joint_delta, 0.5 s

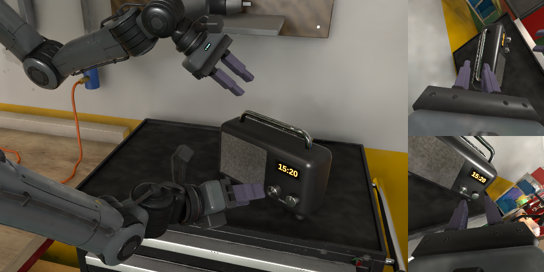R joints 62 35 -117 76 39 -20 -145, 667 -147 103, 89 39 -22, 42 -58 70, 38. L joints 35 0 -34 89 6 -74 145, 683 15 267, 75 -11 -66, -62 -46 -63, 27. Torso joints 640. Base. Camera 492 -721 523, 14 88 -45, 99 -15 1

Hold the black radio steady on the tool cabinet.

R510507497515497494499500 L505498504505497490499500 T469 B500500500
